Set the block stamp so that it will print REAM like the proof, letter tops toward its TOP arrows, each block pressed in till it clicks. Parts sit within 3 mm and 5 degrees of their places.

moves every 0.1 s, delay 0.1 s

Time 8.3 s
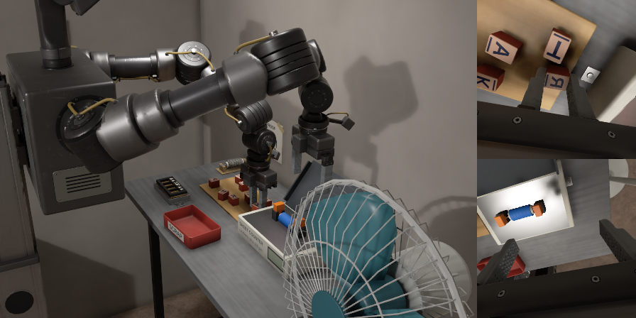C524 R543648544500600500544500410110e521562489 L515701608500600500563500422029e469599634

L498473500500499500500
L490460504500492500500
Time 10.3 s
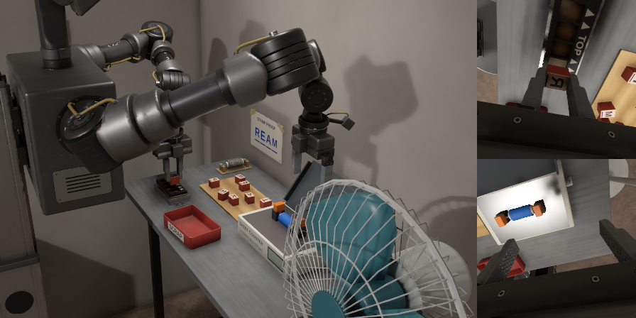C524 R543648544500600500544500410110e521562489 L452689632499600500587501549029e436594684

hold
hold
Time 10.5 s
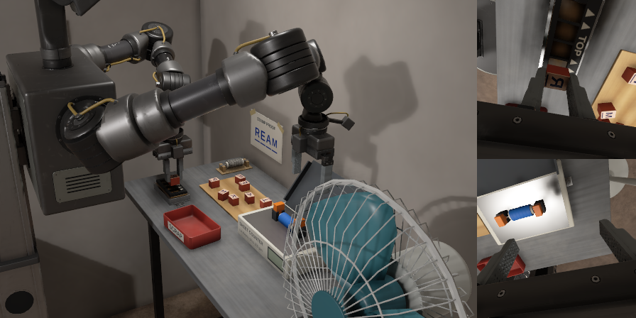C524 R543648544500600500544500410110e521562489 L452689632499600500587501549029e436594684

L500504500500500499500
L501509501500501499500
L501512501
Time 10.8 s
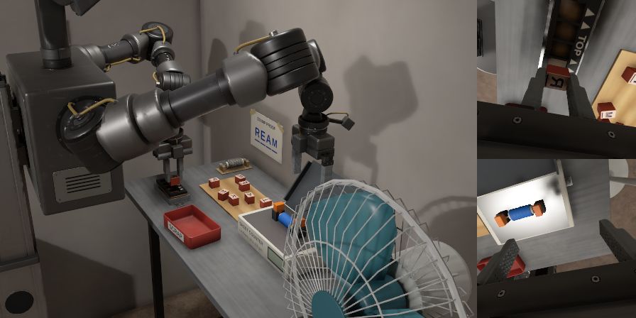C524 R543648544500600500544500410110e521562489 L452690632500600500587500549029e436596684

L500512500
L500510500
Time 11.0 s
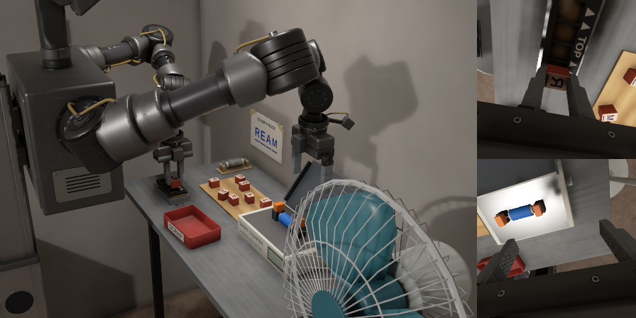C524 R543648544500600500544500410110e521562489 L452692632500600500588500548029e436597684

L500508500
L499507500
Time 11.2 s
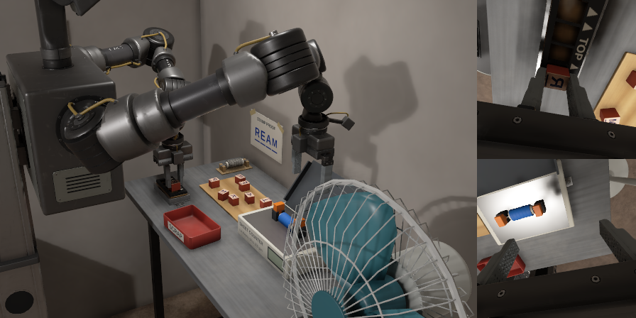C524 R543648544500600500544500410110e521562489 L452694632500600500588500548029e437599684

L499507500
L500505500
